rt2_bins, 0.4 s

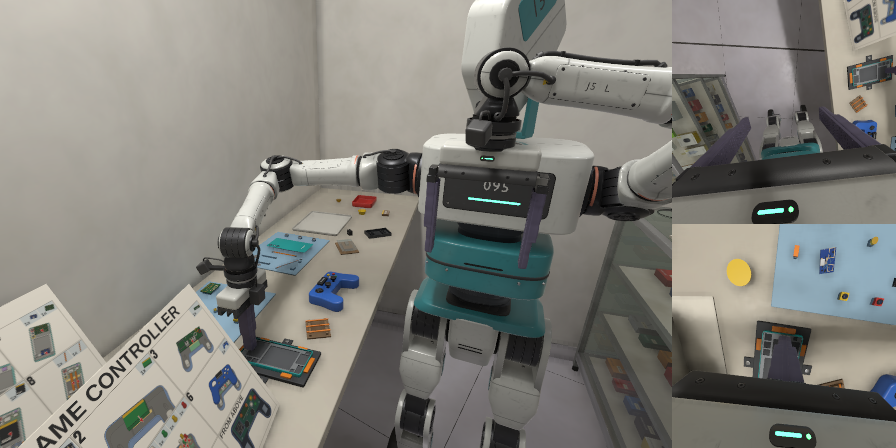R 401 -467 32, 0 0 -100, -99 -10 0, 0. L 373 -15 348, 0 0 -100, 0 -100 0, 128. Base. Camera 936 3 611, -84 -39 -38, -41 91 -1

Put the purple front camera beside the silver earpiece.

0 109 103 163 128 128 127 217 128 128 128 128 128 128 0 128 128 128
